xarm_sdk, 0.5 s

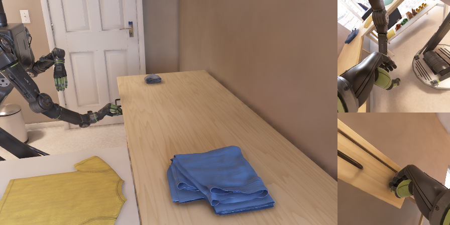R 585 -80 706, 93 -1 -36, 36 -1 93, 0, tips 14 41 123, 22 50 124, 4 49 125, -12 51 121, -28 53 109. L 225 138 823, -1 0 -100, -3 100 0, 32, tips 15 -23 124, 21 -70 126, 4 -70 125, -12 -71 122, -28 -72 109. Base. Camera 531 -1709 1423, 19 89 -41, 98 -22 -2
right.set_servo_cartesian([585.1, -80.1, 706.4, 111.2, -0.1, 89.1])
right.set_gripper_position(0)
right.move_thumb(14.0, 40.8, 122.9)
right.move_index(21.6, 50.0, 123.8)
right.move_middle(4.0, 49.3, 124.8)
right.move_ring(-12.3, 51.1, 121.1)
right.move_little(-27.7, 53.2, 109.3)
left.set_servo_cartesian([224.6, 138.0, 823.0, -179.8, -0.7, -178.1])
left.set_gripper_position(281)
left.move_thumb(14.7, -23.4, 124.2)
left.move_index(21.2, -70.2, 125.5)
left.move_middle(4.2, -70.1, 125.2)
left.move_ring(-12.3, -70.8, 121.6)
left.move_little(-27.9, -72.5, 109.1)
base.move(0.0, 0.0, 0.0)

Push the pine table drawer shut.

right.set_servo_cartesian([597.5, -80.2, 706.7, 111.3, -0.1, 89.1])
right.move_thumb(14.1, 43.2, 122.1)
right.move_index(22.6, 55.3, 125.9)
right.move_middle(4.3, 50.0, 124.4)
right.move_ring(-12.3, 51.5, 121.1)
right.move_little(-27.7, 54.0, 109.3)
left.set_servo_cartesian([224.2, 138.1, 823.1, -179.8, -0.7, -178.1])
left.set_gripper_position(282)
left.move_thumb(15.2, -22.4, 124.9)
left.move_index(21.2, -70.2, 125.6)
left.move_middle(4.1, -70.0, 125.2)
left.move_ring(-12.3, -70.9, 121.6)
left.move_little(-27.7, -73.4, 109.0)
base.move(-0.2, 0.0, 0.0)
